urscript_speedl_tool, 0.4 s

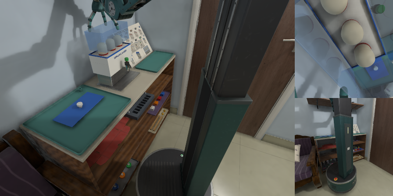R -272 226 1025, 1 100 3, 11 3 -99, 148, tips 0 -88 150, 85 49 144, -79 46 147. Base. Camera 1362, -1 61 79, 100 2 0

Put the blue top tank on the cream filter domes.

speedl(in_tool([0.000, -0.010, 0.041, -0.07, -0.02, -0.02]), a=5)
rq_move(0)
set_thumb([0.000, 0.000, 0.000])
set_index([0.000, 0.000, 0.000])
set_middle([0.000, 0.000, 0.000])
set_base([0.000, 0.000, 0.000])
